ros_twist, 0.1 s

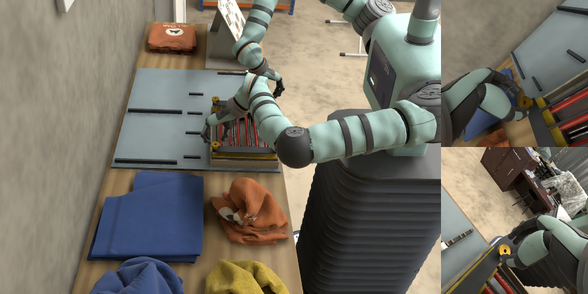R 345 -243 107, 0 0 -100, -99 -17 0, 30, tips 13 18 105, 20 61 105, 6 60 106. L 526 -2 107, 0 0 -100, -99 -17 0, 30, tips 13 -18 105, 20 -60 106, 5 -61 106. Base. Camera 563 979 927, -4 -75 -66, -100 1 5

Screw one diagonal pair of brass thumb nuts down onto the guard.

right_twist: {linear: {x: -0.009, y: 0.003, z: -0.025}, angular: {x: 0.00, y: 0.00, z: 0.00}}
right_gripper: {position: 0.030}
right_thumb: {thumb_x: 0.000, thumb_y: 0.000, thumb_z: 0.000}
right_index: {index_x: 0.000, index_y: 0.000, index_z: 0.000}
right_middle: {middle_x: 0.000, middle_y: 0.000, middle_z: 0.000}
left_twist: {linear: {x: 0.000, y: 0.010, z: -0.027}, angular: {x: 0.00, y: 0.00, z: 0.00}}
left_gripper: {position: 0.030}
left_thumb: {thumb_x: 0.000, thumb_y: 0.000, thumb_z: 0.000}
left_index: {index_x: 0.000, index_y: 0.000, index_z: 0.000}
left_middle: {middle_x: 0.000, middle_y: 0.000, middle_z: 0.000}
cmd_vel: {linear: {x: 0.000, y: 0.000}, angular: {z: 0.00}}
